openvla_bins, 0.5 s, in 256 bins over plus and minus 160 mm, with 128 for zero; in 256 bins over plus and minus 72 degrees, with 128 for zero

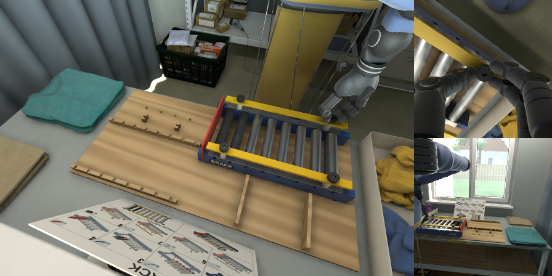R 416 -72 691, 0 59 81, 97 -18 13, 19, tips 0 -21 177, 15 20 178, -15 21 178. Base. Camera 653, 0 -59 -81

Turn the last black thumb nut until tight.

129 128 129 128 181 200 7 128 127 128 128 128 128 128 129 128 128 128 128
